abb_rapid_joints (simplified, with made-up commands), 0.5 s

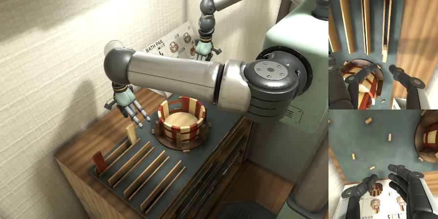R joints 98 39 -118 91 -66 6 53, 562 -260 199, 0 0 -100, 3 100 0, 24, tips 0 -22 145, 23 20 146, 0 20 146, -23 20 146. L joints 91 24 -116 65 -72 16 -47, 608 229 178, -12 0 -99, 99 2 -12, 26, tips 0 23 145, 23 -103 129, 0 -21 146, -23 -102 129. Torso joints 929. Base. Camera -62 683 951, 51 -52 -68, -74 -67 -5
T_ROB_R: MoveAbsJ [98.0,38.9,-118.2,91.0,-66.4,5.6,53.3], v10, fine, tool0;
T_ROB_R: g_MoveTo 24.0;
T_ROB_R: Set_thumb [0.0,-21.9,144.5];
T_ROB_R: Set_index [23.0,19.8,146.3];
T_ROB_R: Set_middle [0.0,19.8,146.5];
T_ROB_R: Set_ring [-23.0,20.0,146.2];
T_ROB_L: MoveAbsJ [91.3,24.0,-115.6,64.8,-72.3,16.1,-47.0], v10, fine, tool0;
T_ROB_L: g_MoveTo 25.8;
T_ROB_L: Set_thumb [0.0,22.5,144.8];
T_ROB_L: Set_index [23.0,-102.7,129.2];
T_ROB_L: Set_middle [0.0,-21.0,146.3];
T_ROB_L: Set_ring [-23.0,-102.4,129.4];
Set_torso [929.3];
Set_base [0.0,0.0,0.0];

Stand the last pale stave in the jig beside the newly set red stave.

T_ROB_R: g_MoveTo 24.2;
T_ROB_R: Set_thumb [0.0,-22.1,144.5];
T_ROB_R: Set_index [23.0,19.9,146.2];
T_ROB_R: Set_middle [0.0,20.2,146.4];
T_ROB_R: Set_ring [-23.0,20.1,146.2];
T_ROB_L: MoveAbsJ [90.2,24.8,-115.9,63.4,-71.4,15.8,-47.1], v40, fine, tool0;
T_ROB_L: g_MoveTo 26.2;
T_ROB_L: Set_thumb [0.0,22.7,144.8];
T_ROB_L: Set_index [23.0,-102.7,129.4];
T_ROB_L: Set_middle [0.0,-21.3,146.9];
T_ROB_L: Set_ring [-23.0,-102.7,129.3];
